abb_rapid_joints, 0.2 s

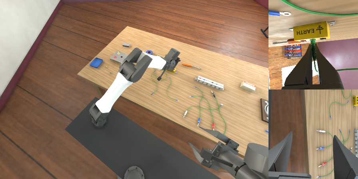R joints 29 -56 145 48 77 119, 213 -127 213, 46 52 -72, 86 -6 50, 75. L joints 17 54 74 -4 96 4, 679 125 44, 83 -14 -55, 17 99 0, 7. Camera 12 38 692, 44 29 -85, 55 -84 0
T_ROB_R: MoveAbsJ [29.2,-55.7,145.4,48.1,76.8,119.3], vmax, fine, tool0;
T_ROB_R: g_MoveTo 75.0;
T_ROB_L: MoveAbsJ [17.1,53.7,73.8,-4.2,96.1,4.1], vmax, fine, tool0;
T_ROB_L: g_MoveTo 7.2;

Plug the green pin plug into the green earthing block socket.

T_ROB_L: MoveAbsJ [17.1,53.7,73.8,-4.5,96.0,4.1], vmax, fine, tool0;
T_ROB_L: g_MoveTo 26.8;
